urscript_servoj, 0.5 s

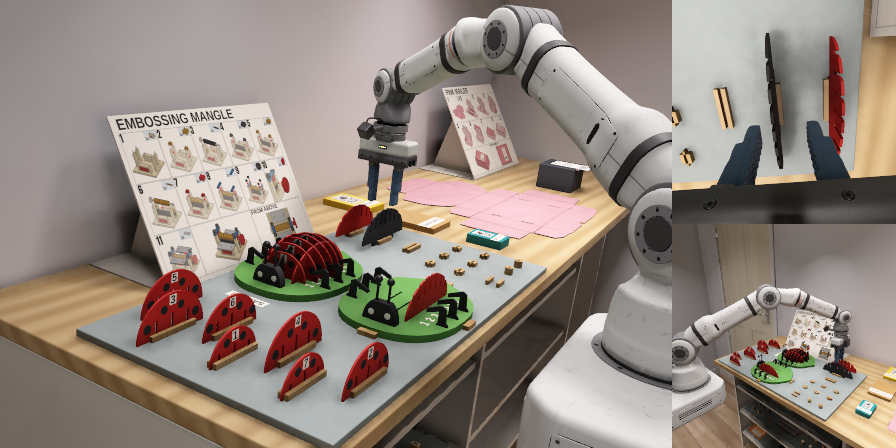R joints 32 57 56 0 67 58, 663 -378 106, -1 0 -100, 100 1 -1, 39. Torso joints 540. Base. Camera -6 884 459, 50 -82 -28, -83 -54 10
servoj([0.5579, 1.0019, 0.9814, -0.0075, 1.1608, 1.0048])
rq_move(164)
set_torso([0.540])
set_base([0.000, 0.000, 0.0000])

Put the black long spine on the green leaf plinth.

servoj([0.5704, 1.0116, 1.0517, 0.0022, 1.0807, 0.9882])
rq_move(211)
set_base([0.000, 0.000, 0.0001])
